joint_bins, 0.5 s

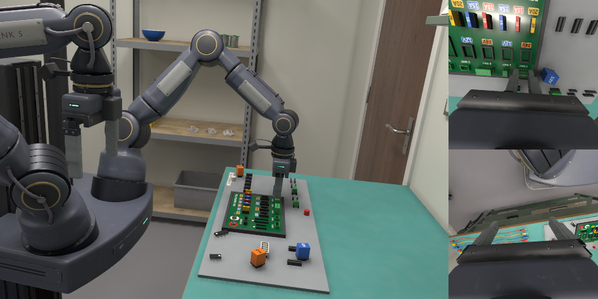R joints -35 -26 -11 115 -23 99 24, 219 -261 282, 0 0 -100, 0 100 0, 110. L joints 3 37 -4 89 -22 53 12, 514 278 42, 0 0 -100, -10 100 0, 19. Torso joints 500. Base. Camera 571 -862 526, -19 93 -30, 97 22 7

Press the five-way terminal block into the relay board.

128 128 128 128 128 128 128 255 127 124 128 127 129 133 127 83 128 128 128 128
